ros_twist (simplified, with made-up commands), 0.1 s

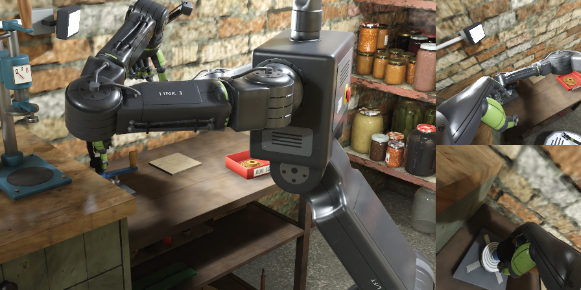R 630 -78 110, 0 0 -100, 85 -53 0, 33, tips 15 14 124, 15 80 126, 6 44 66, -10 41 58, -22 41 53. L 368 36 403, -16 -28 -95, -86 52 -1, 25, tips 15 -19 124, 15 -75 125, 6 -44 74, -10 -40 66, -21 -39 60. Base. Camera -222 1167 750, 33 -87 -37, -93 -36 1

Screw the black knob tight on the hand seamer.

right_twist: {linear: {x: -0.008, y: 0.002, z: 0.002}, angular: {x: 0.01, y: -0.04, z: 2.08}}
right_gripper: {position: 0.039}
right_thumb: {thumb_x: 0.000, thumb_y: 0.000, thumb_z: 0.000}
right_index: {index_x: -0.009, index_y: 0.000, index_z: -0.001}
right_middle: {middle_x: 0.000, middle_y: 0.000, middle_z: 0.024}
right_ring: {ring_x: 0.000, ring_y: 0.000, ring_z: 0.000}
right_little: {little_x: -0.004, little_y: 0.000, little_z: 0.018}
left_twist: {linear: {x: -0.002, y: -0.005, z: 0.001}, angular: {x: 0.00, y: 0.00, z: 0.00}}
left_gripper: {position: 0.026}
left_thumb: {thumb_x: 0.000, thumb_y: 0.000, thumb_z: 0.000}
left_index: {index_x: 0.000, index_y: 0.000, index_z: 0.000}
left_middle: {middle_x: 0.000, middle_y: 0.000, middle_z: 0.000}
left_ring: {ring_x: 0.000, ring_y: 0.000, ring_z: 0.000}
left_little: {little_x: 0.000, little_y: 0.000, little_z: 0.000}
cmd_vel: {linear: {x: 0.000, y: 0.000}, angular: {z: 0.00}}
